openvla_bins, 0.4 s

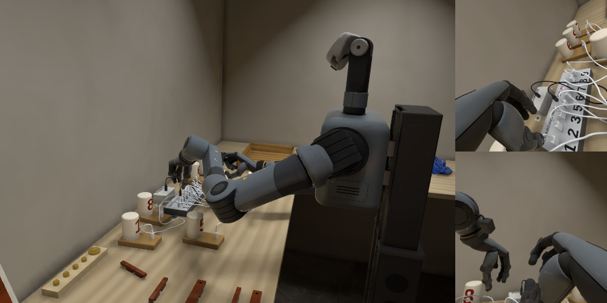R -20 72 1352, -89 45 3, -41 -83 37, 12, tips 17 27 108, 26 66 109, 6 44 74, -13 40 66. L -185 121 1344, -14 92 36, 56 38 -74, 34, tips 17 -22 124, 26 -72 125, 6 -72 125, -13 -40 67. Base. Camera 607, 3 -96 -26

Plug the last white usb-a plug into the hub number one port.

128 128 128 128 128 128 33 128 128 128 128 128 128 128 128 128 128 128 128 152 94 76 128 128 128 134 128 130 128 128 126 128 128 126 128 128 128 128 128 128 128
